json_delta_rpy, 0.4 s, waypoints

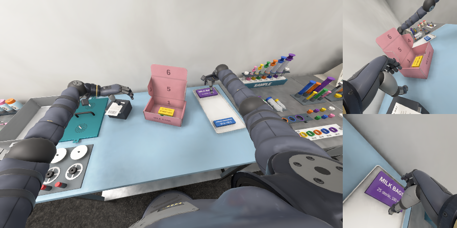R 708 -527 920, -2 -17 -98, 100 -10 -1, 66, tips 15 -9 124, 15 102 125, 6 43 74, -10 40 66, -21 39 59. L 664 57 1003, -1 -46 -89, -8 89 -46, 53, tips 15 -13 124, 21 -81 125, 4 -81 125, -12 -81 121, -28 -83 109. Base. Head -19 50. Camera 123 -25 1454, 61 -21 -76, -33 -94 0

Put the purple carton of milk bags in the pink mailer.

{"right": {"position": {"x": -0.4, "y": 0.7, "z": -29.9}, "rotation": {"roll": -0.1, "pitch": -0.4, "yaw": 0.8}, "thumb": {"thumb_x": 0.0, "thumb_y": -0.2, "thumb_z": 0.3}, "index": {"index_x": 0.0, "index_y": -0.3, "index_z": 0.0}, "middle": {"middle_x": 0.0, "middle_y": 0.0, "middle_z": 0.1}, "ring": {"ring_x": 0.0, "ring_y": 0.0, "ring_z": 0.2}, "little": {"little_x": 0.3, "little_y": 0.0, "little_z": 0.0}}, "left": {"position": {"x": -0.1, "y": -0.1, "z": 0.0}, "thumb": {"thumb_x": -0.4, "thumb_y": -0.4, "thumb_z": 0.0}, "index": {"index_x": 0.0, "index_y": 0.2, "index_z": 0.0}, "middle": {"middle_x": 0.0, "middle_y": -0.6, "middle_z": 0.0}, "ring": {"ring_x": 0.0, "ring_y": -0.9, "ring_z": 0.0}, "little": {"little_x": -0.1, "little_y": 0.0, "little_z": 0.0}}, "base": {"forward": 0.2, "left": 0.0, "turn_left": 0.0}, "head": {"pan": 0.1, "tilt": 0.0}}
